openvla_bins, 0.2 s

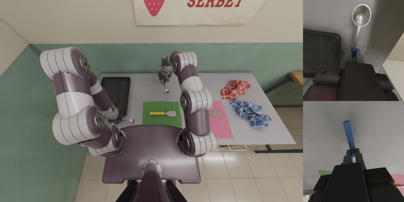R 103 -163 878, 0 46 89, 96 -26 14, 15. L -232 139 719, -1 46 89, -4 89 -46, 15. Base. Head 0 62. Camera 1560, 0 -47 -88

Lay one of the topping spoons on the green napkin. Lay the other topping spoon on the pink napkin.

148 142 121 128 116 107 1 146 125 130 128 128 126 0 128 128 128 128 128
